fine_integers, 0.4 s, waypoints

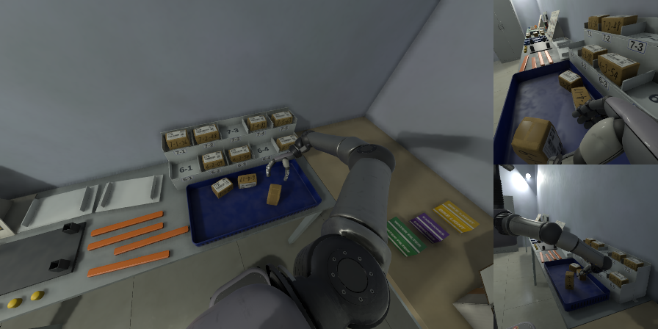R 396 -340 105, -57 54 -62, 78 59 -20, 61, tips 13 2 104, 18 76 105, 3 76 105, -11 77 102. Base. Head -29 52. Camera 116 -40 687, 54 -30 -79, -49 -87 0
39563,-33962,10479,-11003,-19658,-2688,6138,1258,221,10447,1783,7612,10528,331,7627,10527,-1089,7737,10222,0,0,0,-5068,9071

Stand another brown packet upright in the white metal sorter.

39763,-34920,7228,-9032,-19652,-5461,6173,1215,147,10444,1778,7649,10525,334,7666,10529,-1087,7757,10221,-2,0,1,-5064,9066
